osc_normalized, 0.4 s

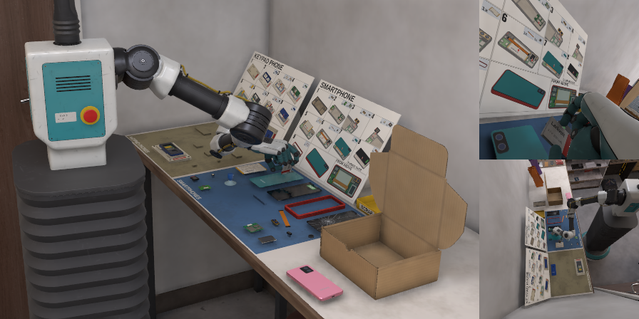R 160 -668 51, -17 -44 -88, -54 -71 45, 18, tips 17 24 107, 17 68 108, 6 45 63, -10 42 56, -22 42 51. Base. Camera -1837 131 956, 88 -28 -38, -30 -95 1

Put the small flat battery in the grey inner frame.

[0.090, 0.085, -0.002, 0.029, -0.010, 0.104, 0.95, 0.000, 0.000, 0.000, 0.000, 0.000, 0.000, 0.000, 0.000, 0.000, 0.000, 0.000, 0.000, 0.000, 0.000, 0.000, 0.002, 0.001, 0.000]
